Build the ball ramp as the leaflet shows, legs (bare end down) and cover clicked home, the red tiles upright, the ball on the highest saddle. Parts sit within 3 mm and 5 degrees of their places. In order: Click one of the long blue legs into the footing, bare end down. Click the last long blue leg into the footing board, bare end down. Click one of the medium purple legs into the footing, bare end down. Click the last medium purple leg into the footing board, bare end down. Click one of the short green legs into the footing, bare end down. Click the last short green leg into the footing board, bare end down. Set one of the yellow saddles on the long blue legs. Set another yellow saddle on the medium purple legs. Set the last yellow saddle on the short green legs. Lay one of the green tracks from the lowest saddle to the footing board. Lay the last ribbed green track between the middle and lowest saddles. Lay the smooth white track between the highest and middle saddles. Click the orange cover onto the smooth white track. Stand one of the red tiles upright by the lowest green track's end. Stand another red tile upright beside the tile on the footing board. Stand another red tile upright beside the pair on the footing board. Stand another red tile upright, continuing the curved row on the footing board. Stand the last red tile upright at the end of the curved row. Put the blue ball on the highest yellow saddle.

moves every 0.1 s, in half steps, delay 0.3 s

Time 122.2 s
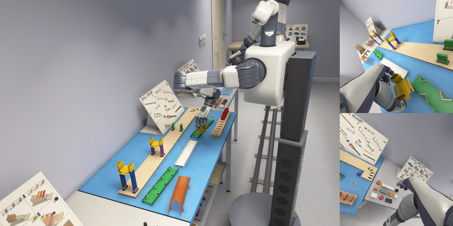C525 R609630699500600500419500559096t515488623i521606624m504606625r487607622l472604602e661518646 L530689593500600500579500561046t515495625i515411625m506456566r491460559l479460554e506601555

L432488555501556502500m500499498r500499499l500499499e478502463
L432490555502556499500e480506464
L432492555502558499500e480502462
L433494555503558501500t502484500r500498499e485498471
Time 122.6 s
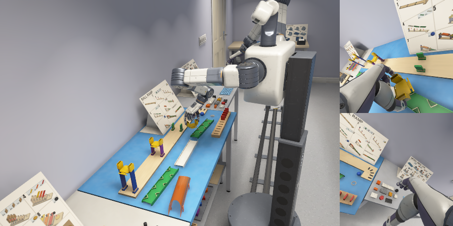C525 R610630699500600500419500559096t515488623i521606624m504606625r487607622l472604602e661518646 L516685605500600500597500526046t515495625i515411625m506456564r490459557l478459552e503595552

L435498552503556501500
L440502548502550499500
L451508539502540499500
L463510529502530499500
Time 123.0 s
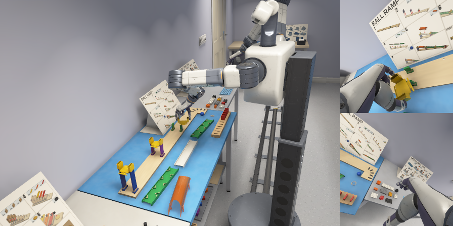C525 R609630699500600500419500559096t515488623i521606624m504606625r487607622l472604602e661518646 L503684616500600500599500487047t515495625i515411625m506455562r490457556l478458551e500595546

L478518517502518499500
L490522507500508500500
L501518502
hold
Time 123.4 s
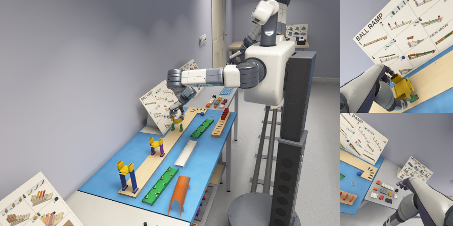C525 R609630699500600500419500559096t515488623i521606624m504606625r487607622l472604602e661518646 L493685623500600500592500461047t516495625i515411625m506455562r490457556l478458551e499594544

L502502499502500499500
hold
hold
hold
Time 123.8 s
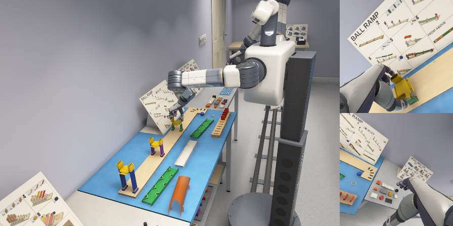C525 R609630699500600500419500559096t515488623i521606624m504606625r487607622l472604602e661518646 L493688624500600500591500459047t516495625i515411625m506455562r490457556l478458551e499596544

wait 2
L499502498497500499500
hold
L499504498
L500506500
